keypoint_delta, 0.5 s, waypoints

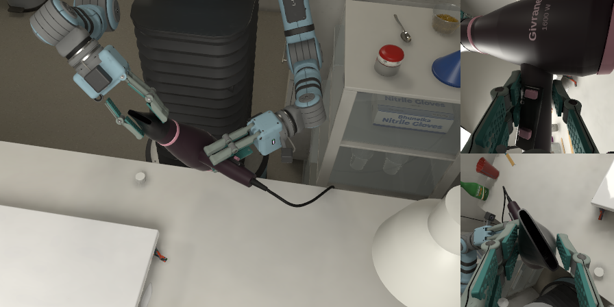R -148 625 571, 63 71 -32, -78 56 -30, 50. L -18 742 570, -87 15 -47, 12 99 9, 35. Camera 891, 1 79 62, 100 -1 0

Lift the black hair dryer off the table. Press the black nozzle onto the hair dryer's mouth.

R496493497494505498508495503 L497498500495461497505530503
